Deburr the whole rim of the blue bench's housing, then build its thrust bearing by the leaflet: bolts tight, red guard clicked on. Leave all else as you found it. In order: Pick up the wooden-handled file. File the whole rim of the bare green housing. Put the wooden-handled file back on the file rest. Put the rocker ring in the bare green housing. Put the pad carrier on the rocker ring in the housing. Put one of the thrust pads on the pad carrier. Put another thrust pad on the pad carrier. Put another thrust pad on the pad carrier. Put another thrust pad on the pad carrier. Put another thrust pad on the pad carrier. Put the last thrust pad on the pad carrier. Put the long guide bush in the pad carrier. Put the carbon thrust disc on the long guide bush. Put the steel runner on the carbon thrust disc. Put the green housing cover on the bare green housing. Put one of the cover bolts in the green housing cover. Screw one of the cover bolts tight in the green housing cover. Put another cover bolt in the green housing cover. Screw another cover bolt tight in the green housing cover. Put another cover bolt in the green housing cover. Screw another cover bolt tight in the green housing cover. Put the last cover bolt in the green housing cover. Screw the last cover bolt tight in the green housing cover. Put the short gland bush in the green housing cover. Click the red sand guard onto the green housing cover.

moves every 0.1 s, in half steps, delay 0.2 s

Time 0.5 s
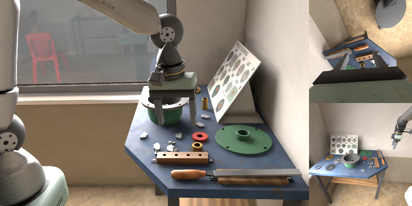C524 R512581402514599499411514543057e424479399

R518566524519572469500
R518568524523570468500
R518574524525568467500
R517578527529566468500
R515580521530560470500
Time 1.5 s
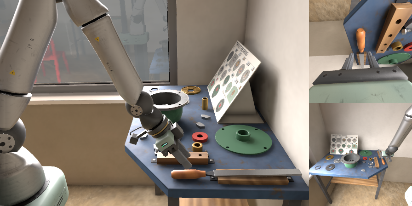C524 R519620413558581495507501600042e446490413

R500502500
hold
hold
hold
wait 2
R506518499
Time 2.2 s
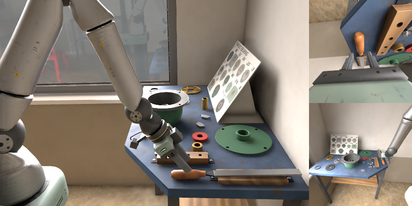C524 R520621413559581495508500600042e448491413

R512534499
R512538499
R508532500
R508528500
R508522500
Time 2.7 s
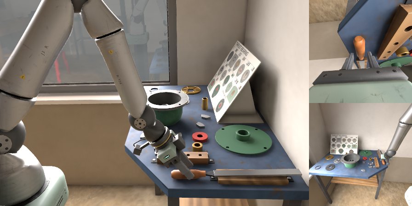C524 R522630413559581495508500600042e456497414

R502514500
hold
hold
hold
R500500500500500500460
R500500500500500500460
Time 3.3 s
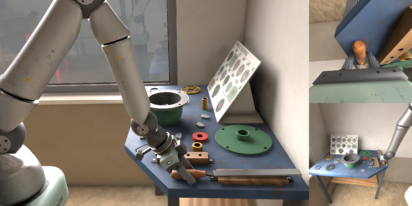C524 R523632413559581495508500600042e459499414

R502500500500500500472
hold
hold
R500500500
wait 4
R496474501
R493444506
R491418523
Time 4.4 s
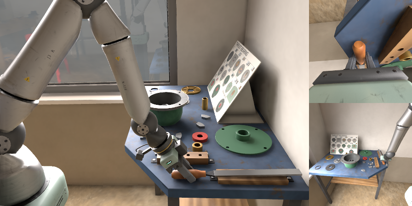C524 R523632413558581495507500600027e457497414

R491410539
R492424543e415470530
R493442539500500498500e430484535
R492452537e431496547
R489452542501500498500
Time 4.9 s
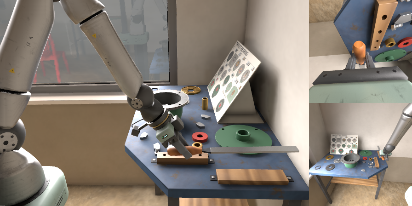C524 R520612421558582496508500600027e435488420

R490452544504500499500e424510559
R490452545504500499500e431510547
R488448552506502501500
R485442565509502502500
R485438574511502504500
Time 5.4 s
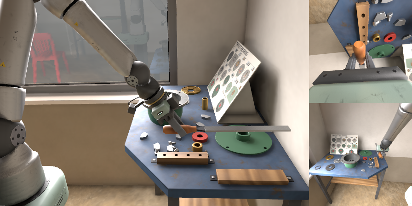C524 R517597434556583498509496600027e415490436

R485440575514502507500
R485444575516502508500
R486446579518502508500
R484448582521502509500
R484450582523502511500
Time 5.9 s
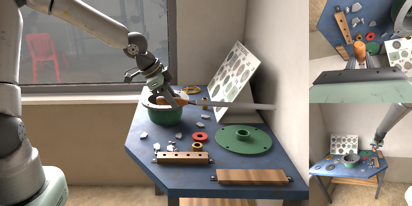C524 R512583453549587508512485598027e402493440

R485452584524504515500
R485452586525504517500
R486454588527504518500e512500499
R484454588529504520500
R484456590530506522500
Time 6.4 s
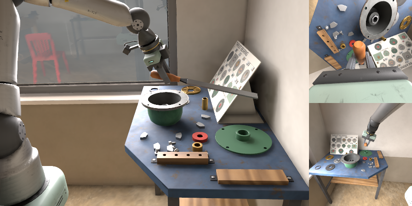C524 R508570477535590526520466592027e403492439

R482458590530506524500
R483460592533506527500
R483460592534506531500e537510508
R483462592535506535500e540514513
R479466595537506536500e543516515
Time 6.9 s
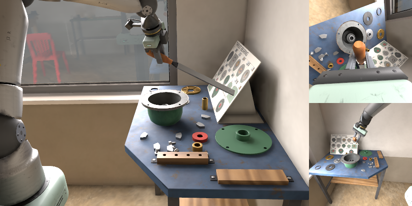C524 R503559502514585550536449578027e412494440

R481470593538504538500
R480474591536504541500
R481484585532504542500
R481496574530502540500
R484508553523502529500
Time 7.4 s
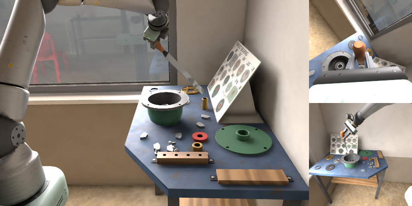C524 R497550528487564575560445558027e425500445

R489518531514502517500
R491514514508502508500
hold
R500500498
hold
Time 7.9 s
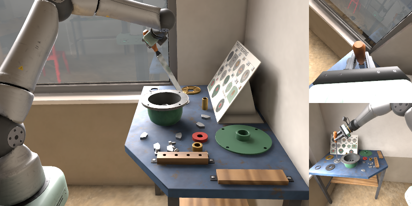C524 R493553538476548584572451549027e430504448

hold
hold
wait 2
R500518500501500498500
R500538500e499514515
R500542502
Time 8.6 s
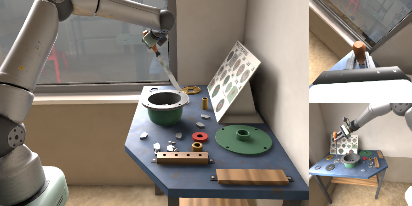C524 R493555538476548584571450549027e430504448

R498532499
R487524489500502498500
R471516482500504498500
R458510479500508500500
R451508475499510502500
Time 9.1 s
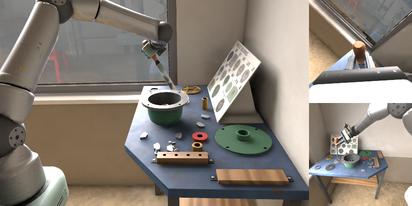C524 R490564537478548585571448548027e427504449

R445506478497514505500
R442502483496518507500
R441500485496518507500e447464465
R445500484497518505500
R454502486497516505500
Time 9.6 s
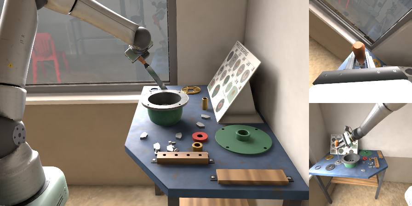C524 R476565531492548588577447536028e413493439

R462500488497512507500
R478500495
hold
hold
hold
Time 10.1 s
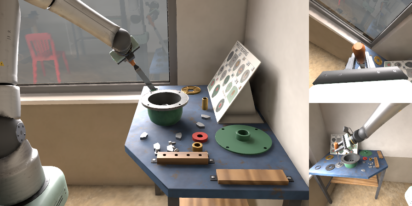C524 R468565529499548588581448529028e407488433

R508484506
R513466513
R511456514500498500500
R504458516500494498500
R501464537497484497500
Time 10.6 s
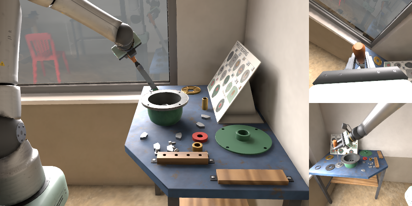C524 R470559531498549587581450530027e408488432

R503472563495474495500
R503482582493468496500
R502486588495462497500e547570584
R503490590497460497500
R501496590500462498500
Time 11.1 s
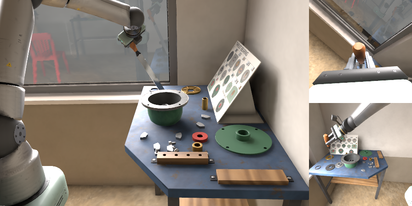C524 R470552549477555581569451553027e415499447

R500500580504466499500
R502504569506470501500
R503508555506476501500
R501516537504484501500
R499512521504490501500
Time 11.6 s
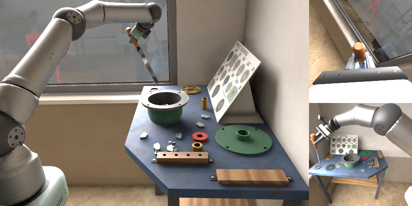C524 R471554569453555569549451572027e437525462

hold
R500498502
hold
hold
R502498500
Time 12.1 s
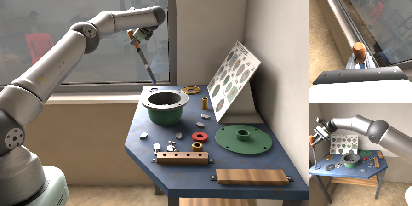C524 R471556572450554568546450573027e442531463

hold
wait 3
R500514500
R498532499500500502500
R498534499
R499528494
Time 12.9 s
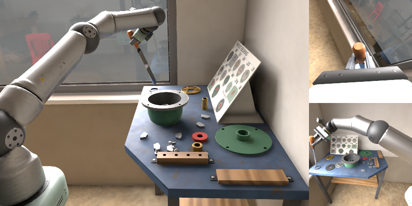C524 R471559572450553568546450573027e441531464

R495518481
R488508466e459456493
R481504455
R478504450
R477502448496500501500
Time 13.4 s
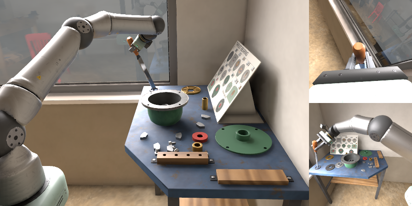C524 R469564567450552569547449572027e433523462

R476500450
R478502458
R484500469
R491500481
hold
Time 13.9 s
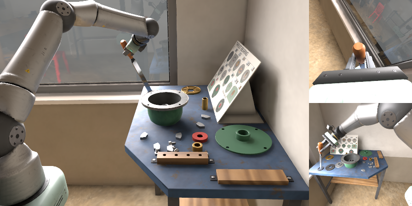C524 R463565554450552569546448572027e425511456

hold
hold
R501480504
R504462507
R514456509498502500500
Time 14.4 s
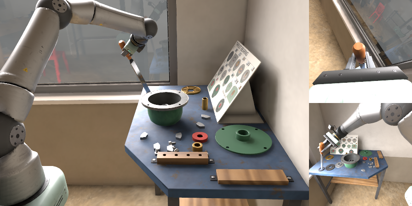C524 R462562554449554568547451574027e425510456

R527464510501506498500
R554474520503514497500e518516506
R577480529505520495500e530530513
R592488532505522495500
R594490531505522495500
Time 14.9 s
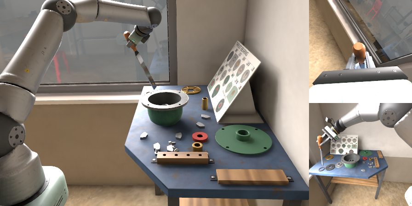C524 R474555558457555572552450569027e430514457

R594494533505522497500
R594500533507524496500
R592506532507522496500
R583510528508520498500
R560518521506514499500
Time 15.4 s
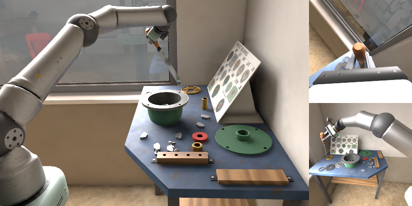C524 R499555567475553581563445555027e446528459

R534518513504508499500
R514508507504504499500
hold
R500498500
hold
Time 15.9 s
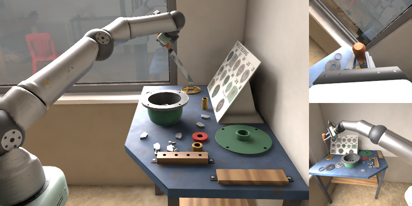C524 R508559570482551584567444548027e453536459

hold
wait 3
R499516496501502498500
R499534494
R495536495501500498500e482494512
R497530495
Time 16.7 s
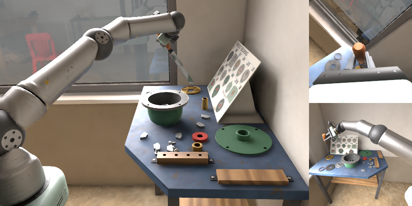C524 R508562570483550585567443548027e451534460

R484520483
R470510470
R458506463
R457506459
R455506457
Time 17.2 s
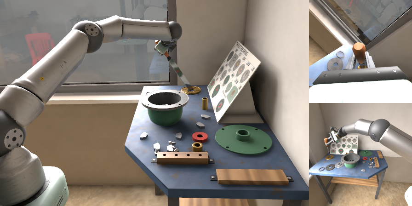C524 R504568565484549585566441547027e440524460

R453504456e458458487
R455504457
R455504457
R455502457
R455502457
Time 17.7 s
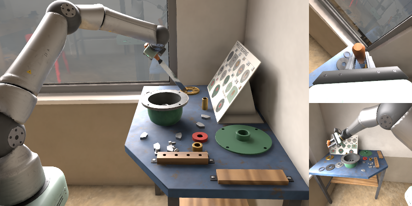C524 R492569554485548586565439546028e428510455

R465500465
R471502474
R485502487
R495502495495500505500
R500500498494500508500
